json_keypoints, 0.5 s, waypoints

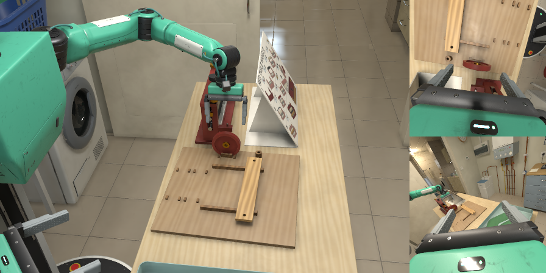R 430 -427 446, 69 71 -16, 70 -70 -11, 110. L 581 338 161, -1 -24 -97, -100 5 0, 110. Base. Camera 737 -846 984, -15 79 -60, 99 14 -7
{"right": {"points": [347.3, -511.8, 465.1, 384.1, -381.0, 452.9, 475.2, -472.6, 438.1]}, "left": {"points": [581.9, 367.7, 277.5, 515.6, 341.8, 161.0, 645.4, 334.9, 161.2]}, "base": [0.0, 0.0, 0.000]}

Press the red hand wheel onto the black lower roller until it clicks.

{"right": {"points": [347.2, -511.7, 465.0, 384.0, -380.8, 452.9, 475.1, -472.4, 438.2]}, "left": {"points": [582.3, 368.2, 243.4, 515.9, 342.2, 127.0, 645.7, 334.9, 127.2]}, "base": [0.0, -0.2, -0.001]}
